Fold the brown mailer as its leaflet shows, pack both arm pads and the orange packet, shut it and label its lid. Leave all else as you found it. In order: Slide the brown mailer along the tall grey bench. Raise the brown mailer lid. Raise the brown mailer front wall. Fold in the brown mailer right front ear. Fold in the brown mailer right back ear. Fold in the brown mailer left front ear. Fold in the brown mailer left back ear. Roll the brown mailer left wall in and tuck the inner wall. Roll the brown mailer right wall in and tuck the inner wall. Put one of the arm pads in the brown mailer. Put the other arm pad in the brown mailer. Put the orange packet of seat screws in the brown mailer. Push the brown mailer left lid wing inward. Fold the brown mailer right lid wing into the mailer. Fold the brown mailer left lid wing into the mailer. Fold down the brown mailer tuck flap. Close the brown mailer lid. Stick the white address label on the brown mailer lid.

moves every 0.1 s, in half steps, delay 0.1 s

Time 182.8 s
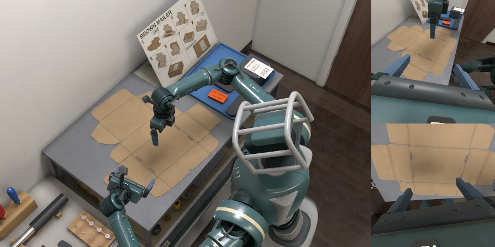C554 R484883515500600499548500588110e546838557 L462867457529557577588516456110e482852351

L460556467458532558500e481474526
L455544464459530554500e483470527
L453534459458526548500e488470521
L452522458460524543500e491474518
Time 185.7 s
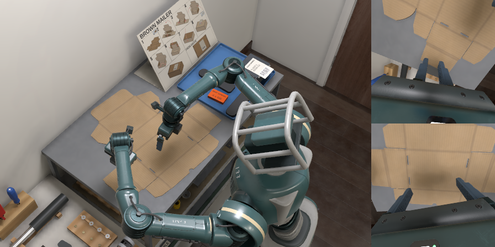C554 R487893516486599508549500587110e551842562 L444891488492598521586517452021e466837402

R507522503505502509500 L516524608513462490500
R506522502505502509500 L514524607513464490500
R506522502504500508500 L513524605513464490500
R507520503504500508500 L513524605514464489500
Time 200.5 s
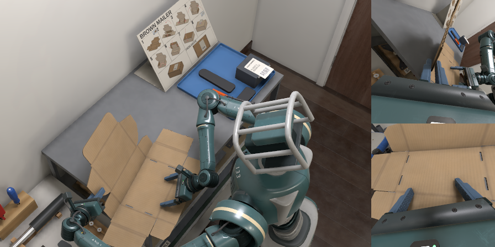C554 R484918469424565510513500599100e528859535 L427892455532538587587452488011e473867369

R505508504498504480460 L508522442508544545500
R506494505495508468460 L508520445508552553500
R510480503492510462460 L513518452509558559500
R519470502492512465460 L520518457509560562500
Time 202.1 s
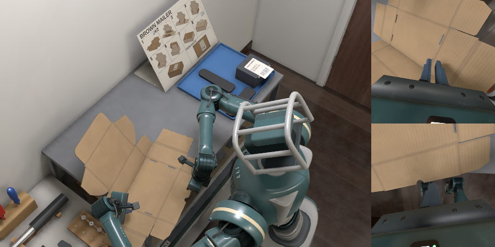C554 R514913469485599506539500592000e531859541 L454907449532585541484548414011e475865363

L541522590503514515500e475510562
L537522584502510510500
L530524568
L523526552
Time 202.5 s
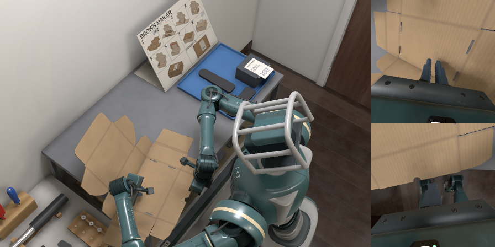C554 R516915469487599506539500592000e531859541 L463912469526588540468547418011e470867376

L511528527
L505528509
L500530500
L500528500
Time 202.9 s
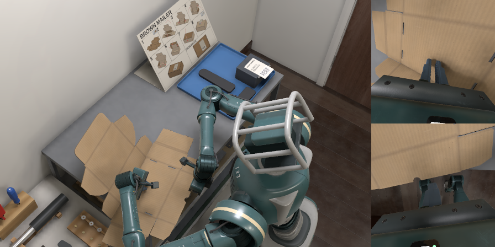C554 R516915469487599506539500592000e531859541 L466917476526588540468547418011e469871381

L500528500
hold
hold
hold
hold
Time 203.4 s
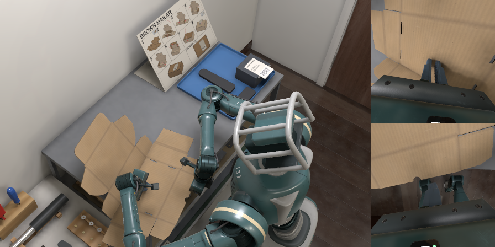C554 R516915469487599506539500592000e531859541 L466918475526588541468547418009e470871381

hold
R496502502
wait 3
R496520502
R492538504
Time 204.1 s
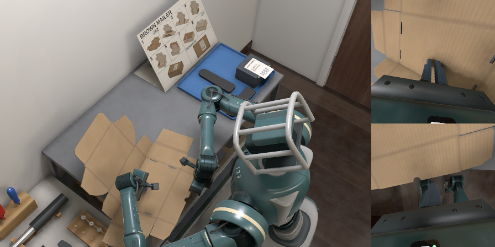C554 R516915469487599506539500592000e531860541 L466918475526588541468547418009e470871381

R489542504
R486534504
R484520507
R481506508
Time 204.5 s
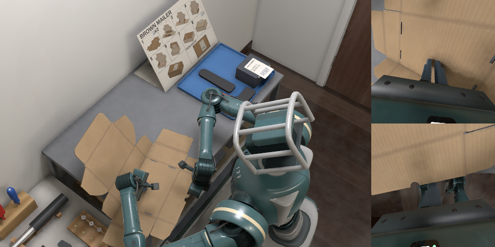C554 R514922470487599506539500592000e532863541 L466918475526588541468547418009e470871381

R485488506500500503500
R485470506502500510500
R482458506508500519500
R478458508513500528500
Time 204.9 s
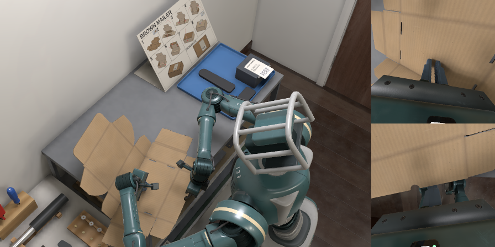C554 R512920470485599506539500592000e532862541 L465918476525588541468547418009e470871381

R468462510514500537500
R462466513516500541500
R455468518517502542500
R450468521517502539500
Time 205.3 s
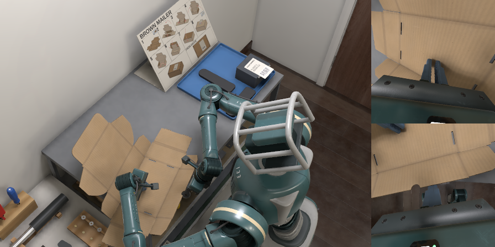C554 R508913472463592515538500592000e530855539 L465918476525588541468548418009e470871381

R441472525512500533500
R437476527510500526500
R435486530509500520500e505490509
R435492527509500518500
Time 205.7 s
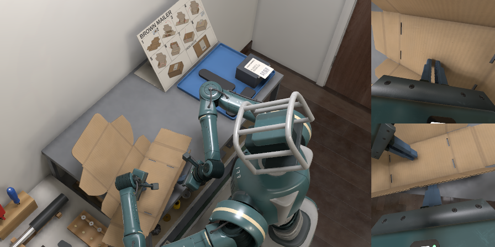C554 R498908476444579523539500592000e529849537 L465918476525588541468548418009e469871381

R437506527507500516500
R440516526507500516500
R444530524506500515500
R455530520504500514500
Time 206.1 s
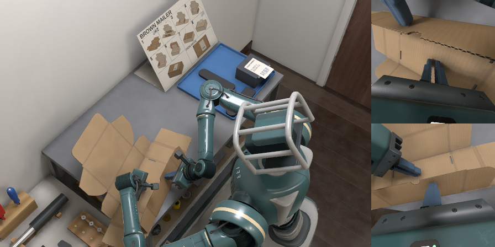C554 R486908481435571527538500592000e530849538 L465918476525588541468548418009e469871381

R491506505500500503500 L507526498
R518486494494502488500
R539480483489502476500
R554482477485500467500
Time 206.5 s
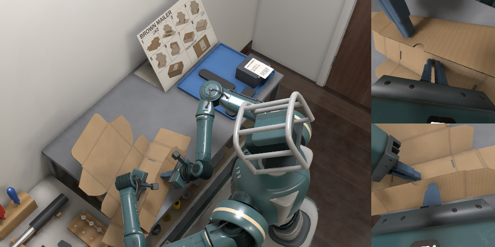C554 R484909482434570528539500592000e530849539 L465918476525588541468548418009e470871381

R554496477483500458500
R549506481479500452500
R548512492473498450500
R548512511470498455500e537530556
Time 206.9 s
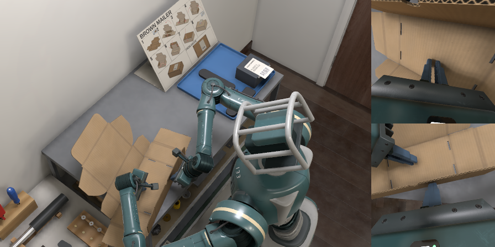C554 R495907478456588518539500592000e531849541 L465918476525588541468548418009e469871381

R547510543465496470500e570536588
R547508572461494484500
R548506587458494492500
R548506587457494493500
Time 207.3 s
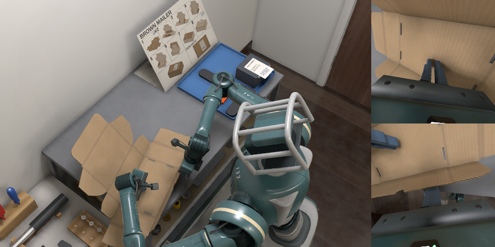C554 R505909486477597495537514592000e546855558 L465918476525588541468548418009e469871381

R546504586458496492500
R544504582462496493500
R526502554475498495500
hold
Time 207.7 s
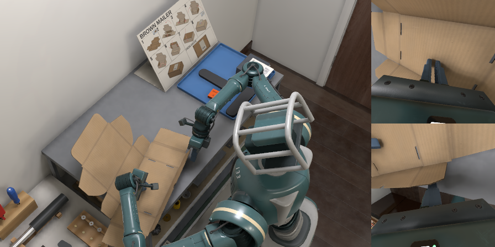C554 R515910503483592465535539585000e578861575 L465918476525588541468548418009e469871381

hold
hold
R499502502
hold
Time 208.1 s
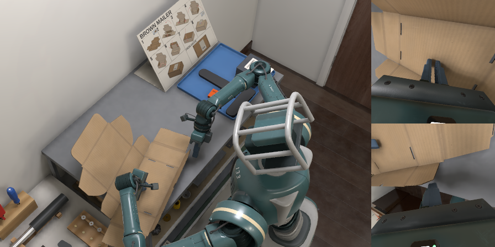C554 R516910506483591461535542583000e582862576 L465918476525588541468548418009e469871381

R500502500
hold
R500502500
hold
R499502502
hold
R488502506500498500500
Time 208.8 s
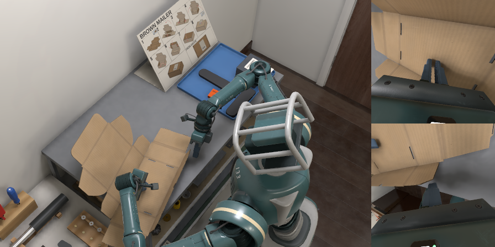C554 R516910506483591461535542583000e582862576 L465918476525588541468548418009e469871381

R466504514
R448502517500496500500
R443498516
R444490512
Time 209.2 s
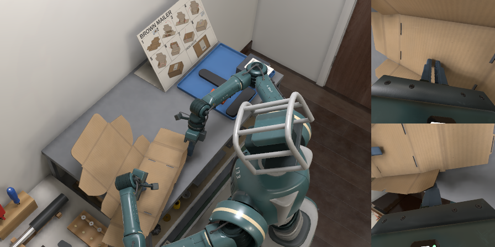C554 R509910508484591461534542584000e578862575 L465918476525588541468548418009e469871381

R443484503
R444484490500500500500
R447488480501500498500
R450494473503500500500e445490476
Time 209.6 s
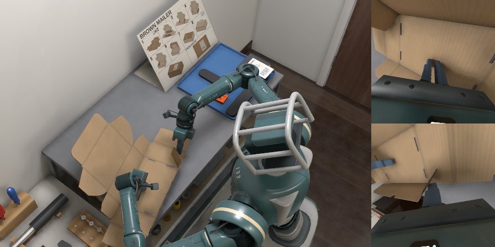C554 R498907508485591461534542584000e569862572 L465918476525588541468548418009e469871381

R454502465506500499500e445490473
R463510457e450498473
R474516453504500498500e451500471
R483520451504500498500e459506472
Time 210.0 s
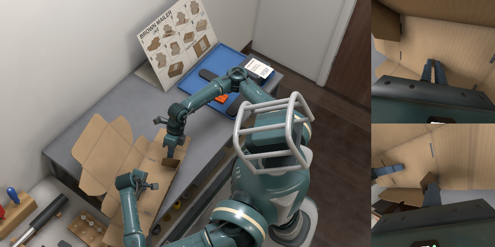C554 R490908500486592463534539586000e558860567 L465918476525588541468548418009e470871381

R492524450506502499500e463506473
R503528451506502499500
R515530453504500498500
R513522464
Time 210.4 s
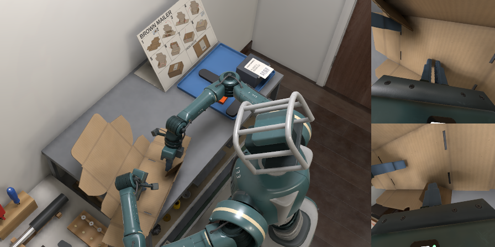C554 R489912489486594467535535587000e550861561 L465918476525588541468548418009e470871381

R507512482501500498500
hold
hold
hold
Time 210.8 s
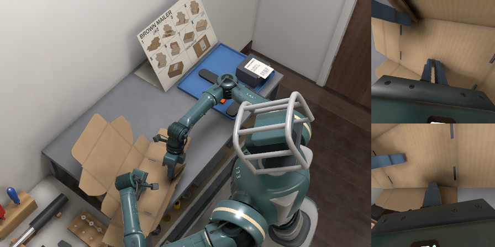C554 R491914486487594468535534587000e548862559 L465918476525588541468548418009e470871381

hold
hold
R499502502
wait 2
R494494513
R485480537496500502500
R485470557493500502500
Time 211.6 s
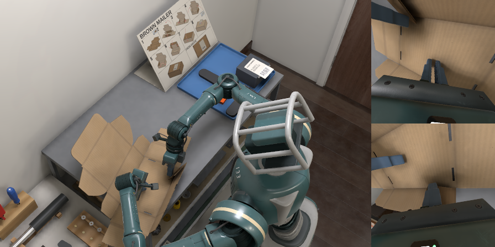C554 R490913488487594468535535587000e548862560 L465918476525588541468548418009e470871381

R496470569493500502500
R497478577490500502500
R488492585485498506500
R476504594478500508500
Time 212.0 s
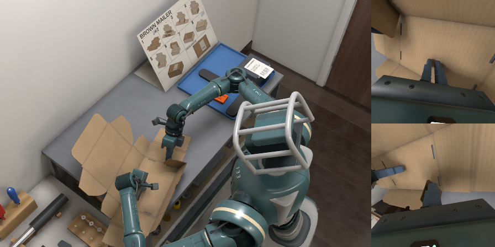C554 R488908503485591462534541585000e557861566 L465918476525588541468548418009e470871381

R469508596477500507500
R461510589477506507500
R450514575475512505500
R437516562475518503500
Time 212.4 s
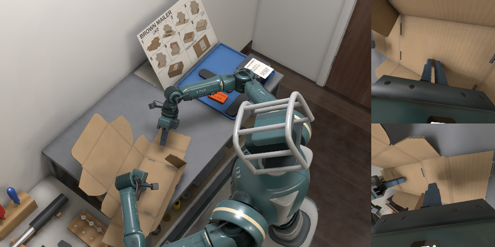C554 R481909521479582448533557575000e565866570 L465918476525588541468548418009e470871381

R429518553473522499500
R444516537478520498500
R471510517
hold
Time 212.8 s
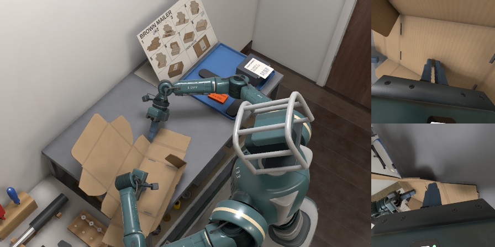C554 R469912531471573438542568560000e561871566 L465918476525588541468548418009e470871381

R497500500
hold
R483504512493506499500
R453510529483516499500
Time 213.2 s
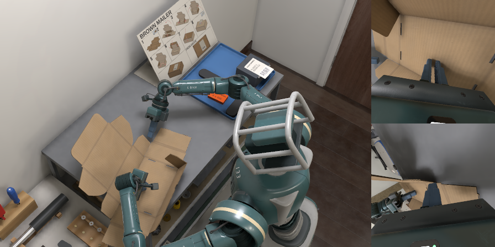C554 R469912531471573438543568559000e560871566 L465918476525588541468548418009e470871381

R440514526478518498500
R446510500483514499500
R466500475490510500500
R493488464
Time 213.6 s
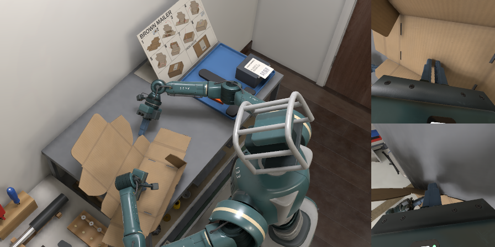C554 R458914534464564432549575545000e553873560 L465918476525588541468548418009e469871381

R519480464503502500500
R534476468508500496500
R535474466515498494500e529470528
R531478461522494495500
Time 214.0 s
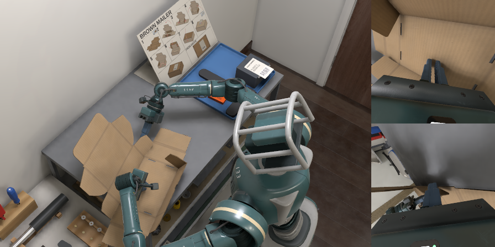C554 R463909527464567435551572547000e556873563 L465918476525588541468548418009e470871381

R525480456525486497500
R519484451525482497500
R513492446525480497500
R507498444523478498500
